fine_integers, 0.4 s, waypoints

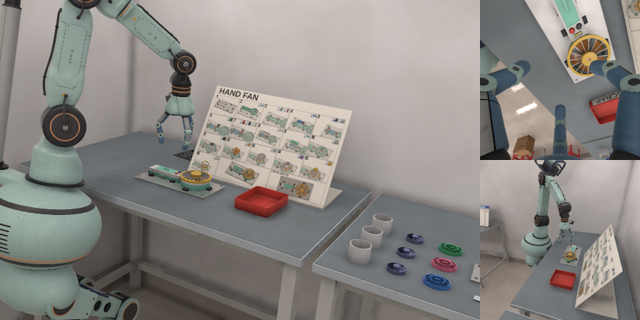R 253 -200 168, 0 0 -100, 50 -87 0, 87, tips 0 -51 147, 45 26 147, -44 26 147. Base. Camera -1097 -1137 646, 84 44 -30, 49 -87 9
25291,-19954,16847,-30319,-8057,0,8692,0,-5138,14667,4466,2608,14695,-4413,2614,14712,0,0,0

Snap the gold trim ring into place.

done
